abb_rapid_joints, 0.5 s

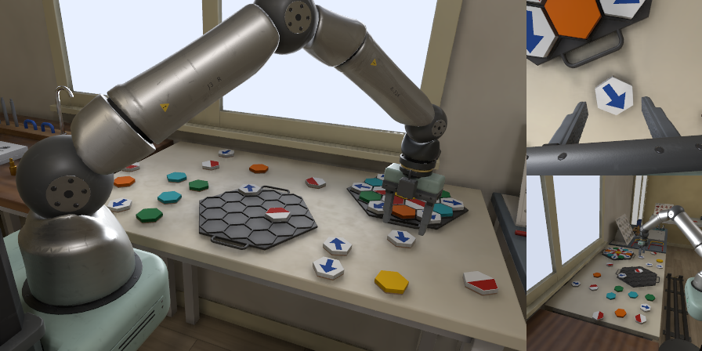R joints 42 52 -6 74 5 55 -32, 486 -448 888, -1 1 -100, -29 -96 -1, 68. Torso joints 535. Base. Camera -302 -412 1295, 86 33 -39, 37 -93 3
MoveAbsJ [41.8,51.6,-5.5,74.4,5.3,54.8,-31.6], vmax, fine, tool0;
g_MoveTo 67.9;
Set_torso [534.9];
Set_base [0.0,0.0,0.0];

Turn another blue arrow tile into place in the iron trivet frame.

MoveAbsJ [41.8,51.6,-5.6,74.5,5.3,54.5,-31.6], vmax, fine, tool0;
